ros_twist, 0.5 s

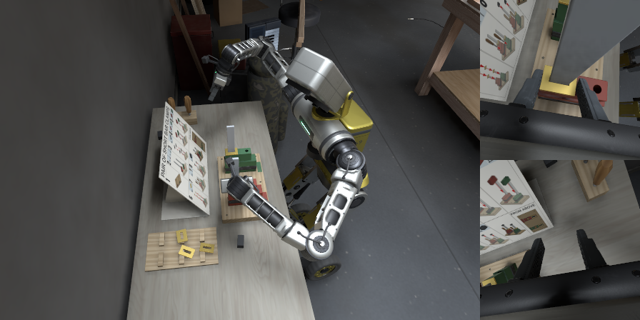R 385 -358 265, 40 -15 -91, -34 -94 0, 49. L 410 63 160, -14 -68 -72, -98 20 0, 51. Base. Camera 615 790 1102, -20 -65 -74, -95 30 -1

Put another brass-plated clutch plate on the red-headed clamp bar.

right_twist: {linear: {x: 0.000, y: 0.000, z: 0.000}, angular: {x: 0.00, y: 0.00, z: 0.00}}
right_gripper: {position: 0.049}
left_twist: {linear: {x: 0.000, y: 0.001, z: 0.000}, angular: {x: -0.01, y: -0.01, z: 0.00}}
left_gripper: {position: 0.066}
cmd_vel: {linear: {x: 0.000, y: 0.000}, angular: {z: 0.000}}
